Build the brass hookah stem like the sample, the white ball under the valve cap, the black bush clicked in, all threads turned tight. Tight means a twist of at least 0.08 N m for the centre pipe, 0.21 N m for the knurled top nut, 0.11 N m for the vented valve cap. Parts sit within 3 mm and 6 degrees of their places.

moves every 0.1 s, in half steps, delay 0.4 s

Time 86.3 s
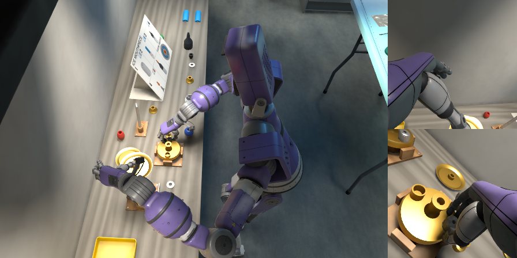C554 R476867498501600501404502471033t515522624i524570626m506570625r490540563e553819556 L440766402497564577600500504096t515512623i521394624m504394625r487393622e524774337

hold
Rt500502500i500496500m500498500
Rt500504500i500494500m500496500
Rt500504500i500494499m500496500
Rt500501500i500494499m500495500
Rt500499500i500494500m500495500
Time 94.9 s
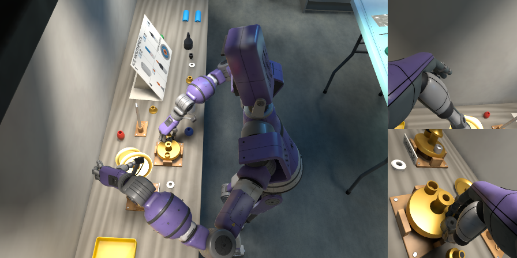C554 R476867498501600500415501447023t515524624i524563626m506561626r490540565e549810563 L439766402497564577600500504096t515512623i521394624m504394625r487393622e524774337

R502498499503618500500i499493498m499491496r500500497e474564374
R502498499502600499500r500500497
R502498499502562499500
Rr500500497
R500498497
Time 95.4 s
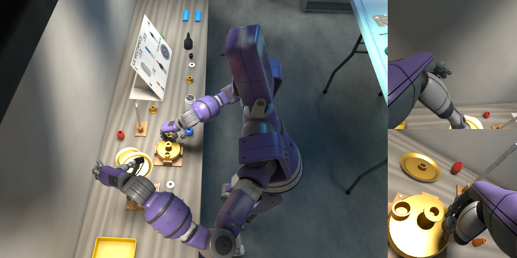C554 R476867498500600499410501543019t515526624i524560625m506560625r490540563e553831540 L439766402497564576600500504096t515512623i521394624m504394625r487393622e524774337

hold
R500498497500500500500t501511498i499494499m500494498r500501499
Rt500504499i499498499m500498499r500501500
R500498497500492500500t500499500i500501500m500501500r500500501
R499500498500456500500t500498500
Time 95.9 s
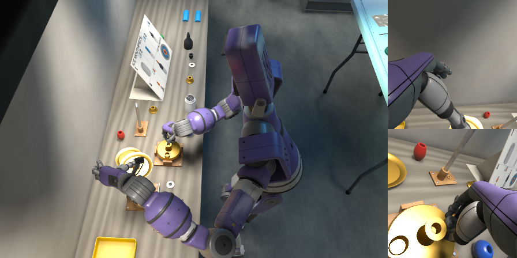C554 R476867498500600500439501579019t515527624i524561625m506561625r490540558e549836525 L439766402497564576600500504096t515512623i521394624m504394625r487393622e524774337

R497498500500416500500t500498500i500502500m500501500e524466593
R498498501498396501500t500497500i500502500m500501499
R498498501498396501500t500495500i500506500m500506499r500500501
R500500500497434500500i500507500m500507500r500500504
Rt501499500r500500505
Rt501502500r500500505
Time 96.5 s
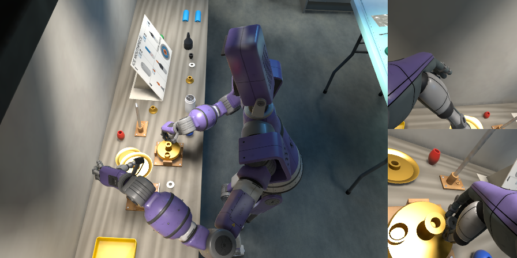C554 R476867498500600500419500559023t515525624i524562626m506563626r490540559e551834534 L439766402497564577600500504096t515512623i521394624m504394625r487393622e524774337

R500500500500500500500t500503500
Rt500504500i499496500m501496500r500500502
Rt500505500i499494500m501494500
R500500500500498500500t500505500i500494500
Rt500499500i500494500m500494500
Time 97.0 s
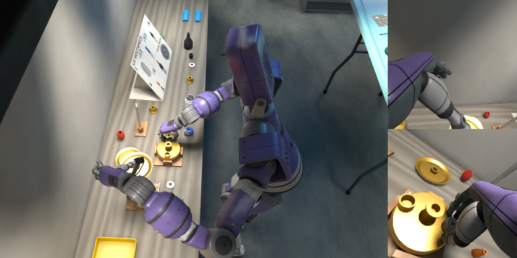C554 R476867498501600499401501514034t515521624i524570626m506570626r490540564e553825549 L439766402497564577600500504096t515512623i521394624m504394625r487393622e524774337

R498500501502500499500t500499500i500494500m500494500
Ri500494500m500494500
R500500500500500500500i500493500m500499500
Rt500508499i499497499m499497498
Rt501518496i498493497m499493496r500500498
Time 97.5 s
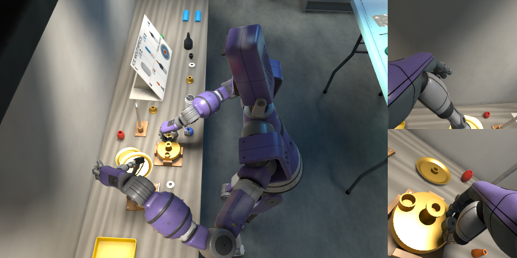C554 R476867498501600500401501512024t515524625i524564626m507564626r490540566e554825549 L440766402497564577600500504096t515512623i521394624m504394625r487393622e524774337

Rt502527492i497489495m499488494r500500497
Rt501520495i498490496m500491496
R500500500t501518495r500500497
R500500500500504500500r500500497
R500500500500518500500
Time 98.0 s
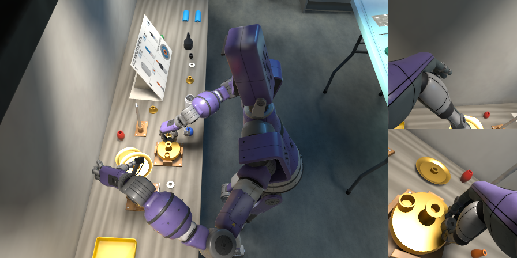C554 R476867498501600500401501513021t515524625i524560626m506560626r490540565e553825549 L439766402497564577600500504096t515512623i521394624m504394625r487393622e524774337

R500500500500536500500r500500497e493522468
R500500500500552500500
R500500500500560500500r500501497
R500500500502564499500t503521493i499490496m499489495
R500500500502564499500t504524493i498489496m499488495
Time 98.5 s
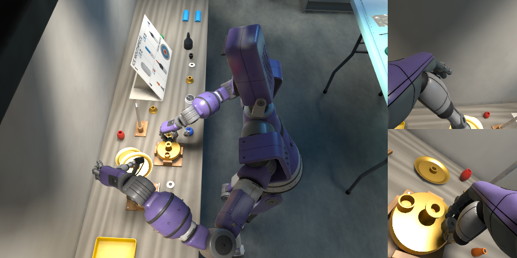C554 R476867498501600500402501517020t515525624i523559626m507560625r490540561e553826547 L439766402497564576600500504096t515512623i521394624m504394625r487393622e524774337

R500500500502558499500t504525492i498488495m499487494r500501499
R502500499501548502500e481514452
R502500499501530502500r500501499
hold
R499500498
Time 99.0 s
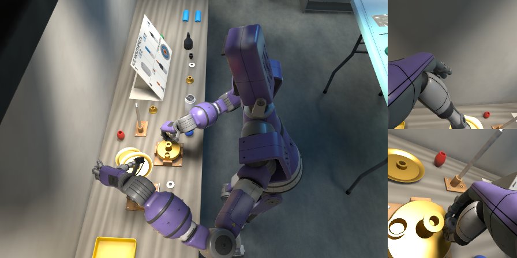C554 R476867498501600499423501563019t514526624i524559625m507560625r490541557e550834532 L439766402497564576600500504096t515512623i521394624m504394625r487393622e524774337

hold
Rt504519495i498491497m499490496r500501500
Rt501507499i499497499m500496499r500501500
R499500498499492498500t500499500i500501500m500501500r500499500
R499500498499456498500t500499500i500501500m500501500r500499500
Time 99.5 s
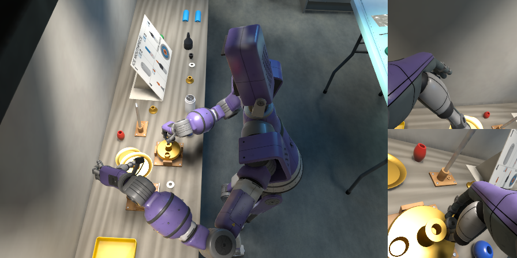C554 R476867498500600500439500579019t513526624i524559625m507560625r490542556e548836525 L440766402497564576600500504096t515512623i521394624m504394625r487393622e524774337

R499500498500416500500t500498500i500502500m500501500
R500500500498394501500t500498500i500502500m500502500e528448615
R500500500498396501500t500495500i500507500m500507499r500500502
R500498500498432501500t501497500i500508500m500508499r500499505
R500498500t502499500m500505500r500498506
Rt502502500m500502500r500498506
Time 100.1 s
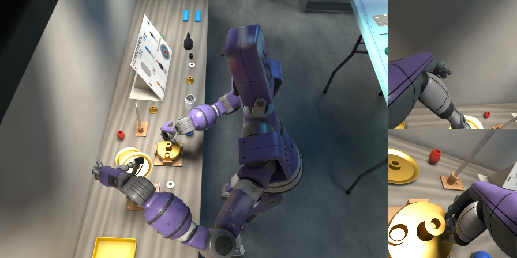C554 R476867498501600500419501559023t513524624i524561625m507563626r490542556e550834534 L439766402497564577600500504096t515512623i521394624m504394625r487393622e524774337

Rt501503500r500499505
Rt500505500i499497500m500497500r500500504
Rt500506500i499495500m500495500
R500500500500498500500
Rt500499500i500495500m500495500
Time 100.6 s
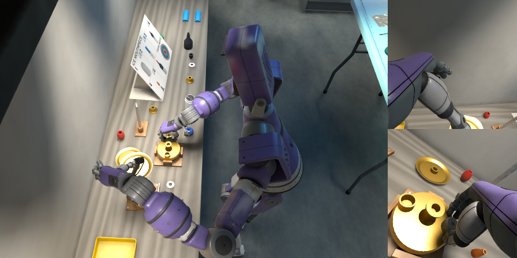C554 R476867498501600500401501513034t515521624i524569625m507570625r490540562e553825549 L439766402497564577600500504096t515512623i521394624m504394625r487393622e524774337

R498500501500500500500t500499500i500495500m500495500
Ri500495500m500495500
Ri500495500m500495500
Ri500499500m500494500
Rt500504499i500498499m499499499
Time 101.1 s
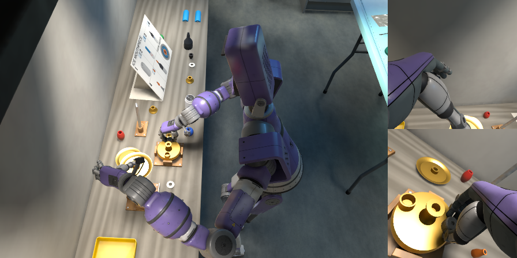C554 R476867498500600500401501512025t515524625i523564625m507565625r490540566e553825549 L440766402497564577600500504096t515512623i521394624m504394625r487393622e524774337

R502502499t501514497i499494498m499496497r500500499
Rt502523494i498490496m499492495r500500497
Rt502521495
R500500500500504500500r500500497
R500500500500518500500i499490497m500491497r500500497
R500500500500536500500t502520494m500490496
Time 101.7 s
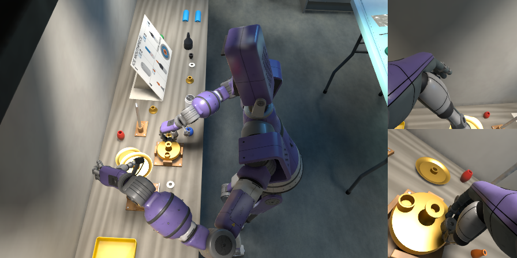C554 R476867498501600500401501513021t515524624i524560625m506560625r490540566e553825549 L439766402497564577600500504096t515512623i521394624m504394625r487393622e524774337

R500500500500552500500t503521494r500500497
R500500500502560499500t503523493i497489496m499489495r500500497e485534438
R500500500502566499500t504526492i497487495m499488494
R500500500500566500500m499487494r500501498
R500500500500558500500r500501498
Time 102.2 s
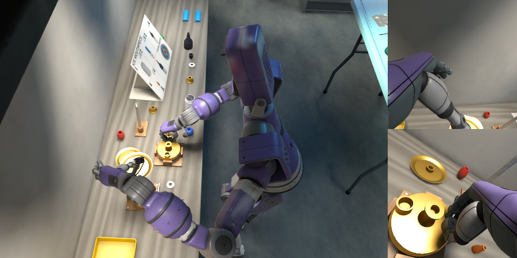C554 R476867498501600500403501525019t514526624i524559625m507560625r490540561e553827545 L439766402497564576600500504096t515512623i521394624m504394625r487393622e524774337

R500500497500548500500t504526491
R500500497502530499500
Rt507526491r499501499
hold
hold
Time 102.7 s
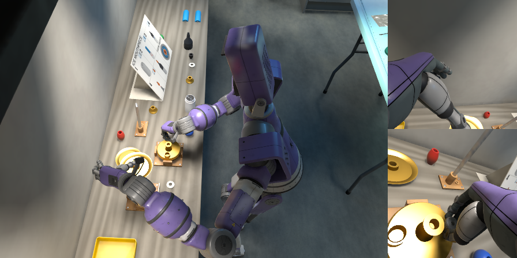C554 R476867498501600499429501571019t513526624i524559625m507560625r490541558e550835529 L439766402497564576600500504096t515512623i521394624m504394625r487393622e524774337

Rt504513497i498494498m499492497
R499500498500492500500t499500500i500499500m500499500r501499500
R499500498500456500500t499499500i500501500m500501500e512484551
R499500498498418501500t500499500i500502500m500502500
R500500500498396501500t500498500i500503500m500502500
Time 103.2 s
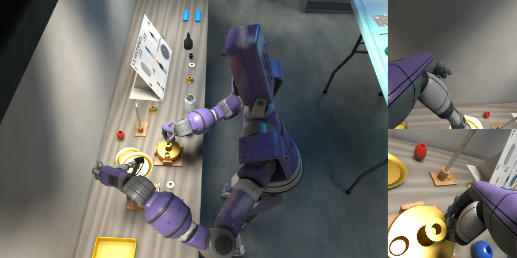C554 R476867498501600500439501579019t512526624i525559625m507561626r489542556e548836525 L439766402497564576600500504096t515512623i521394624m504394625r487393622e524774337

R500500500498398501500t500498500i500503500m500502500e520438611
R500498500498434501500t501495500i500509500m500507500r500499504
R500498500497474500500t502498500m500506499r500499505
Rt503501500i499506500r500499506
R498500501500500500500t502503500m499502500r500500506
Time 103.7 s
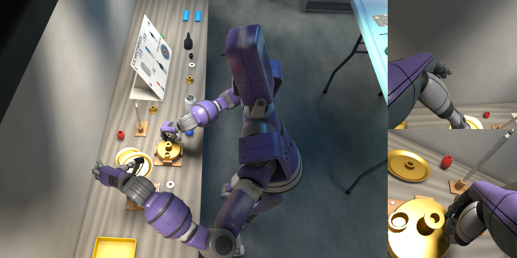C554 R476867498501600500409501541024t512523624i524561625m507563626r490541556e552831540 L440766402497564577600500504096t515512623i521394624m504394625r487393622e524774337

Rt502505500i499496500m499497500r500500505
Rt501506500i500495500m499495500
R500500500i500495500m500495500
Rt501500500i500495500m500495500
Rt500499500i500495500m500495500
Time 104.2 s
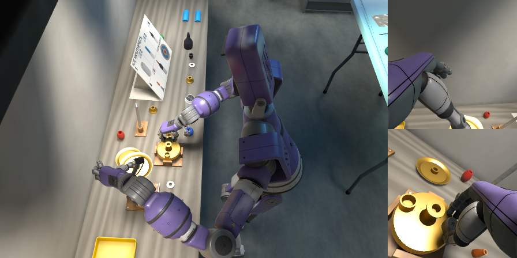C554 R476867498501600500401501513033t514522624i524570625m507570625r490540563e553825549 L439766402497564577600500504096t515512623i521394624m504394625r487393622e524774337

Ri500495500m500495500
R500500500500498500500i500494500m500495500
R500500500i500494500m500495500
R500500500500500500500t501508499i499497499m500498499
Rt502520495i498493497m500493496r500501498
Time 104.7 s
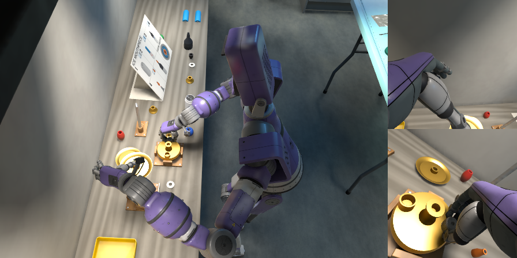C554 R476867498501600500401501513024t515524625i524562626m506563625r490540566e553825549 L440766402497564577600500504096t515512623i521394624m504394625r487393622e524774337

Rt503530491i498489495m499489494r500500497
Rt503530489i498487494m499487493
R500500500500504500500t503530489i497485494m499486493r500500497
R500500500500518500500r500500497
R498500501500536500500t503529490
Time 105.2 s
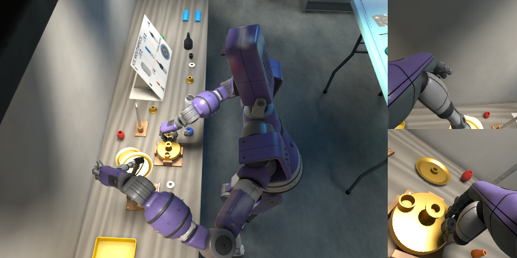C554 R476867498501600500401501513020t515524625i524559626m506560625r490540565e553825549 L439766402497564577600500504096t515512623i521394624m504394625r487393622e524774337

R498500501500552500500r500500497
R500500503502560499500
R501500502502564499500t508530489m500485493r500501497
R501500502502564499500
R501500502500560500500e479522440
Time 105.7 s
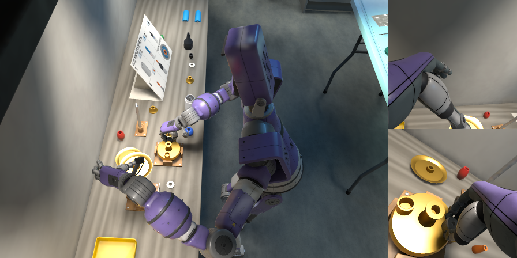C554 R476867498501600499403501525018t512526624i523558625m506560625r490540561e553827546 L439766402497564577600500504096t515512623i521394624m504394625r487393622e524774337

R501500502500548500500t512530490r499501499
R503500500502528499500t514530490m497482492
R503500500502512499500t517530490r500501499
hold
Rt517530489m501486493r500501499
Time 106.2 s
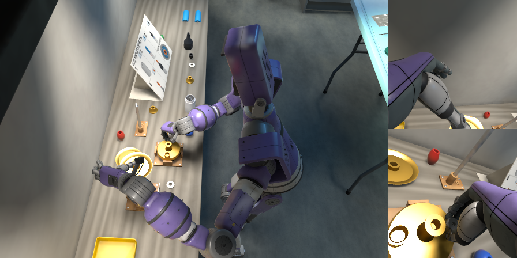C554 R476867498500600499429501571018t508527624i523557625m508561626r490541557e549835529 L439766402497564576600500504096t515512623i521394624m504394625r487393622e524774337

hold
hold
Rt506516496i499492497m500493497
R499500498500492500500t494500500i500499500m499499500
R499500498500456500500t494499500i500501500m499500500
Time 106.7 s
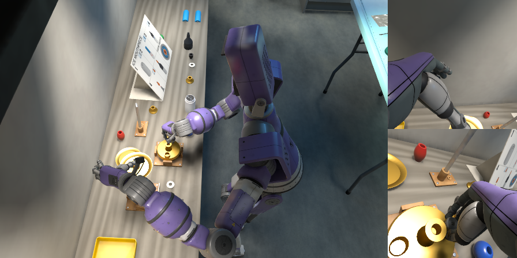C554 R476867498501600500439500579017t509526624i524558625m504559625r490543556e548836525 L440766402497564576600500504096t515512623i521394624m504394625r487393622e524774337

R499500498500416500500t495499500i499502500m499501500
R499500498497394500500t497499499m499501499e528448615
R499500498497396500500t499498499i500502499m499502499
R500498500498434501500t502495499i500509499m500509499r500498504
R500498500498472501500t504497500i500509500m501508500r500499505
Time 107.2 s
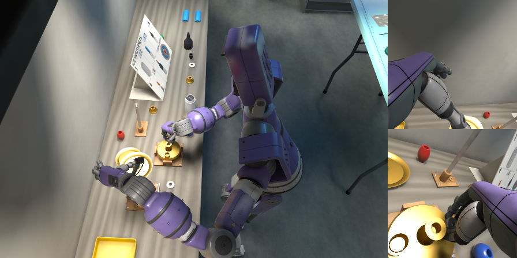C554 R476867498501600500430500572021t512524625i524560626m505560626r490543556e549835529 L439766402497564577600500504096t515512623i521394624m504394625r487393622e524774337

Rt504500500m502506500r500499505
R500500500t503503500r500499506
Rt502505500i500498500m502498500r500498506
Rt501506500i500495500m501496500
Rm501496500
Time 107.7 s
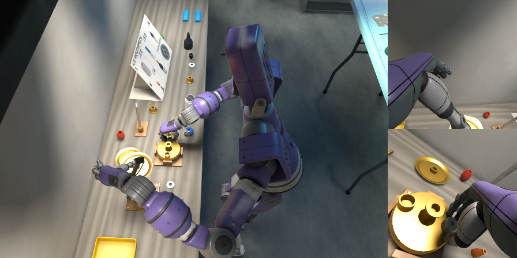C554 R476867498501600500401501513033t511520624i524568625m504568625r490542559e553825549 L439766402497564577600500504096t515512623i521394624m504394625r487393622e524774337

Rt501499500i500495500m500495500
Ri500495500m500495500
Ri500495500m500495500
Ri500495500m500495500
Ri500495500m500495500
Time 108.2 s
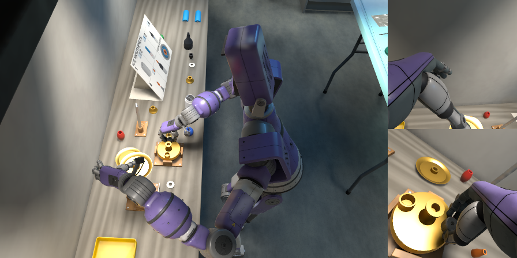C554 R476867498501600500401501513027t514524624i523566625m506566625r490540566e553825549 L440766402497564577600500504096t515512623i521394624m504394625r487393622e524774337

Rt500505499i500498499m500498499
Rt501516497i499493497m499494497r500501498
Rt502526493i498489495m499490494r500500497
Rt503528491i498487495m499487494
R500500500500502500500t503528491i497485495m499486494r500500497
R500500500500518500500r500500497
R500500500500536500500
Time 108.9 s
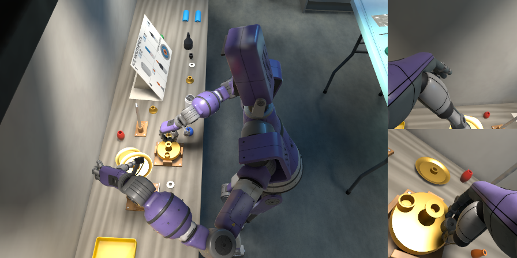C554 R476867498501600500401501513021t515524624i524560625m506560625r490540566e553825549 L439766402497564577600500504096t515512623i521394624m504394625r487393622e524774337

R500500500502552499500r500501497e489532450
R500502500502560499500
R501502502502564499500
R501502502500564500500t509527491i498488495m500486493r500501497
R501502502500558500500
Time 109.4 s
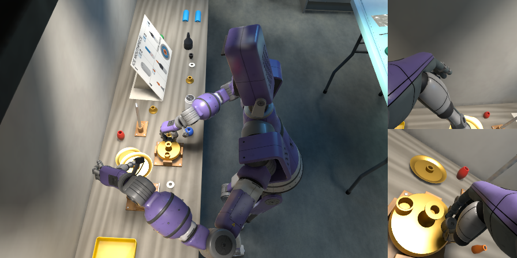C554 R476867498500600499403501525018t514526624i523559625m505559625r490540561e553828545 L439766402497564576600500504096t515512623i521394624m504394625r487393622e524774337

R503500500502550499500t514527491
R503500500502530499500t516527492m500483492r500501499
Rt518526492i496488495
hold
Rt518526491i496486494
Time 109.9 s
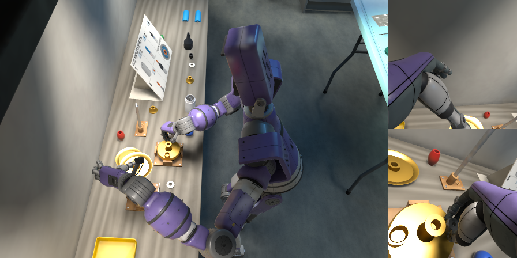C554 R475867498500600499429501570016t506527623i524556625m505561626r490542557e550835529 L439766402497564576600500504096t515512623i521394624m504394625r487393622e524774337

Rt514520494i498489495m498488494
Rt504507499i500496499m499496499
Rt499500500i501500500m500501500
Rt500499500i500501500m501502500
R498496497t500498500i499501500m501502500
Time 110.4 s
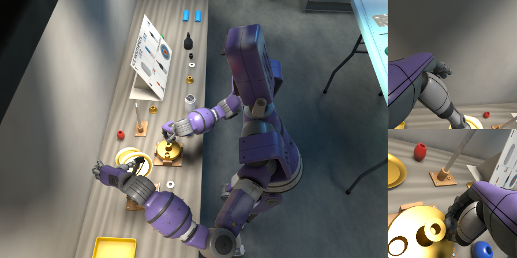C554 R476867499501600500439500579017t508527623i524558625m507560625r490543556e549837525 L440766402497564576600500504096t515512623i521394624m504394625r487393622e524774338

R499472498500500500500t501497500i499502500m500502500e485496504
R498446501498500501500t502494500i499507499m500506499r500499502e480492507
R492436509491496512500t505491500i499514499m499513498r500499505e494490522
R483438521480492523500t506494501i500512500m499511499r500499505
R477454536470486536500t505499501m499506500r500499506
R470462543460482546500t504502501r500499505
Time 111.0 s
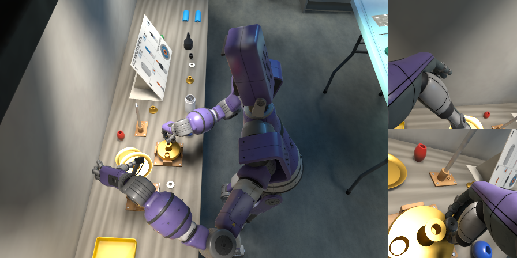C554 R476865498501600500439501579023t507525623i524561626m508564626r490543556e547836525 L439766402497564577600500504096t515512623i521394624m504394625r487393622e524774337

R468464547453482551500r500499504
R470462546451484551500r500499503
R474456545451486551500
R479454544449488549500
R483448543448488547500
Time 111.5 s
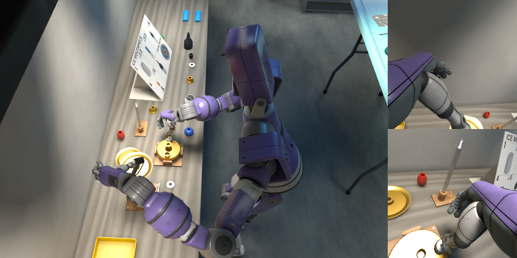C554 R470851503479595479432501573041t513519624i524574625m506575625r490541563e555833536 L439766402497564577600500504096t515512623i521394624m504394625r487393622e524774337

R489448539450492543500
R492456532457494536500
R494468522470496526500
R497482512484498515500
R500494503494500505500
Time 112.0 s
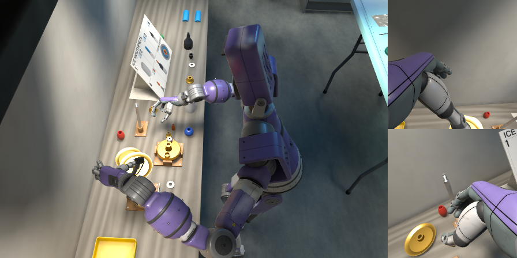C554 R463838513450561438423501563040t515520624i524574625m506574625r490540566e576825550 L440766402497564577600500504096t515512623i521394624m504394625r487393622e524774337

R500500500
hold
hold
B500498500
B500494500
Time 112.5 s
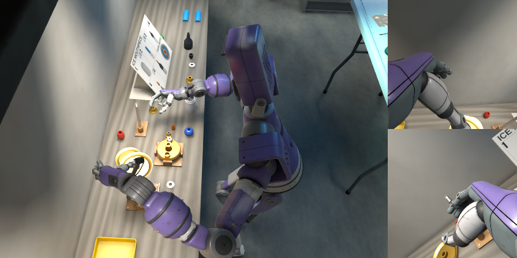C554 R461830517443534425421500561040t515520624i524574625m506574625r490540566e581820554 L439766402497564577600500504096t515512623i521394624m504394625r487393622e524774337

B500488501
B500483501
B500479501
B500475501
B500471501
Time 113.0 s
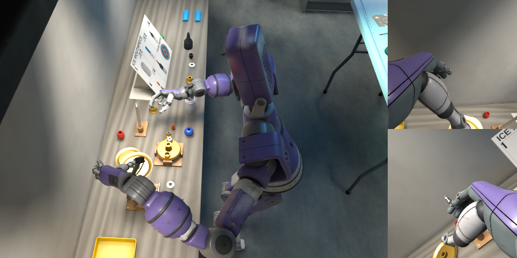C554 R461830518443535426421500561040t515520624i524574625m506574625r490540566e581820555 L440766403497564577600500504096t515512623i521394624m504394625r487393622e524774338

B500468502
B500465502
B500464502
B500462501
B500461502
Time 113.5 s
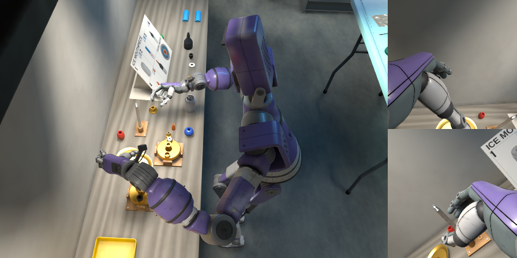C554 R462830530443535425420500561040t515520624i524574625m506574625r490540566e581820566 L440766415497564577600500504096t515512623i521394624m504394625r487393622e525774349

B500460502
B500461502
B500461502
B500462502
B500464502
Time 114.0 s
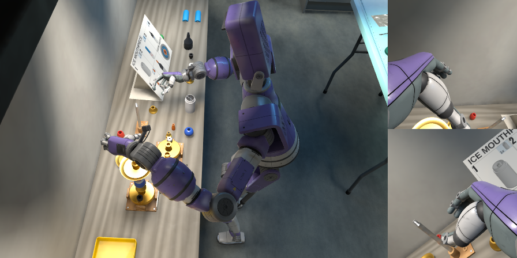C554 R462830549444535425420500560040t515520624i524574625m506574625r490540566e582820585 L442766433496564577600500505096t515512623i521394624m504394625r487393622e527774368

B500468501
B500471501
B500475501
B500478501
B500482501
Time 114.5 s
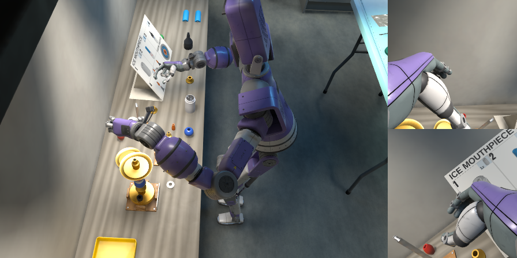C554 R463830568444535424420500559040t515520624i524574625m506574625r490540566e582820605 L443766452496564576600500506096t515512623i521394624m504394625r487393622e528774387

B500488501
B500493501
hold
hold
hold
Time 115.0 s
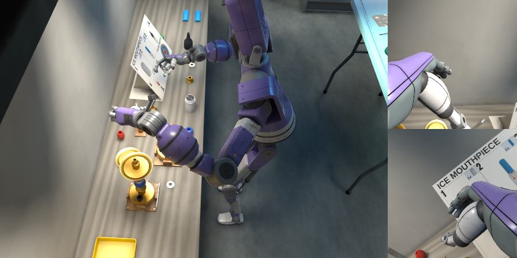C554 R463830579445534424419500559040t515520624i524574625m506574625r490540566e582820618 L443766464496564576600500506096t515512623i521394624m504394625r487393622e529774400

hold
R501502504500502500500t500499500
R507514525500514500500t500494500i500506500m500506500
R516530551500528500500t500492500i500508500m500508500
R524546580502542499500
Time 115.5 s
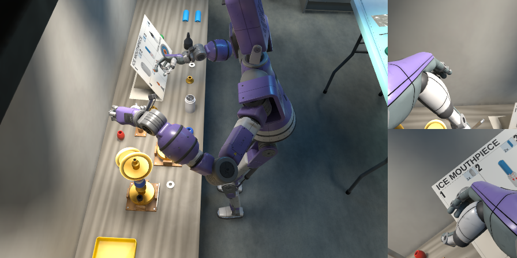C554 R463830579445535424419500559040t515520624i524574625m506574625r490540566e582820619 L443766464496564576600500506096t515512623i521394624m504394625r487393622e529774401

R528554599502552496500
R530560611505560491500
R527554610509562485500
R526552609509562478500e477542399
R527550610508566471500e462528438
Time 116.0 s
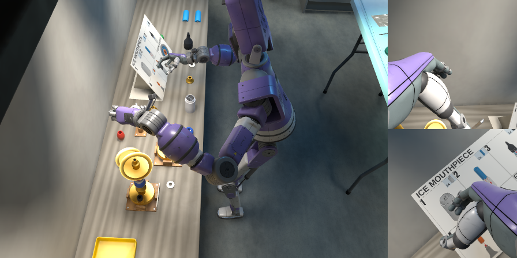C554 R466837592430535438434500575054t515513624i524582625m506582625r490540566e589826609 L443766464496564576600500506096t515512623i521394624m504394625r487393622e529774401

R527544610508568464500e446522463
R528536602505566461500e424522467
R531530592500564454500e406520474
R533526586495564451500e392514487
R536520576488562451500e388502508
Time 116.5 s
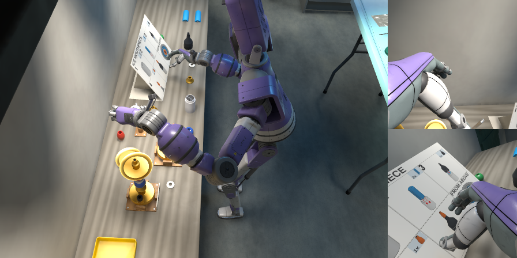C554 R472851622416552485483501599056t515512624i524582625m506582625r490540566e589837584 L443766464495564576600500506096t515512623i521394624m504394625r487393622e529774401

R538520572481560449500
R543516573475558448500
R548516572471554449500
R554516570465550451500
R556514566461544456500
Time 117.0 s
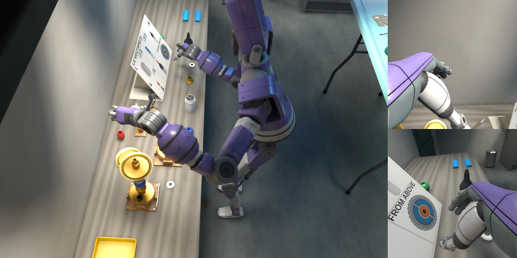C554 R482860646446582520537502593056t515512624i524582625m506582625r490540566e567841580 L443766464496564576600500506096t515512623i521394624m504394625r487393622e529774401

R550512555467534467500
R538510539474522477500
R521504521486512488500
hold
R500500500
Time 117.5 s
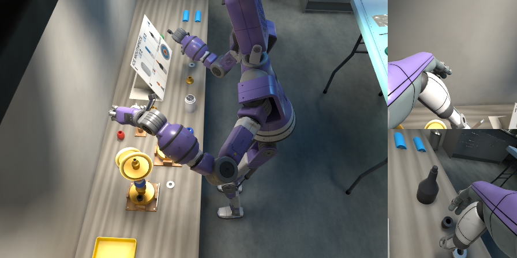C554 R497865663492599507573501568056t515512624i524582625m506582625r490540566e542832593 L443766464495564576600500506096t515512623i521394624m504394625r487393622e530774401

hold
R500504500t500504500i500497500m500497500
R499518498502500499500t500506500i500495500m500495500
R498534497i500495500
R498540497502500499500t500505500i500495500m500495500
R499534498t500504500i500495500m500495500
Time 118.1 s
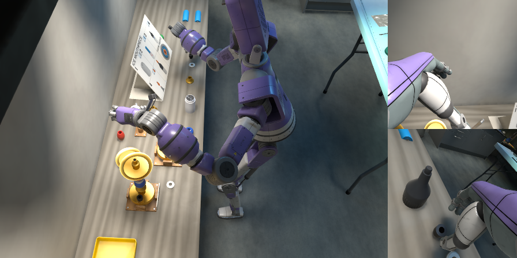C554 R501866666499600499579501562056t515512624i524582625m506582625r490540566e537827600 L443766464496564576600500506096t515512623i521394624m504394625r487393622e529774401

R500532500t500504500i500495500m500495500
R500528500t500504500i500495500m500495500
R500518500t500504500i500495500m500495500
Rt500504500i500495500m500495500
Rt500504500i500495500m500495500
